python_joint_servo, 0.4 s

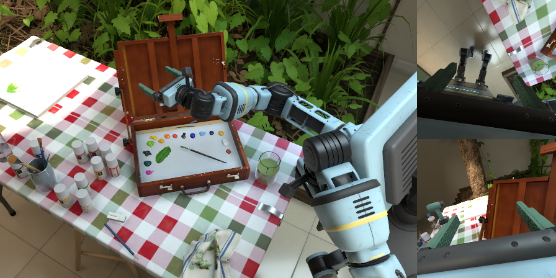R joints 120 66 -66 85 4 -76 -110, 651 -662 1060, 54 -84 -6, -84 -54 1, 110. L joints 159 -4 -70 69 -56 115 -92, 388 -73 1108, -10 0 -99, 0 -100 0, 110. Torso joints 250. Camera 762 277 1856, -20 -62 -76, -96 28 3
right.servo_j([2.099, 1.156, -1.153, 1.477, 0.072, -1.333, -1.916])
right.gripper.move(0.110)
left.servo_j([2.779, -0.078, -1.226, 1.208, -0.981, 2.009, -1.600])
left.gripper.move(0.110)
torso.move(0.250)

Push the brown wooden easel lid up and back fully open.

finish()
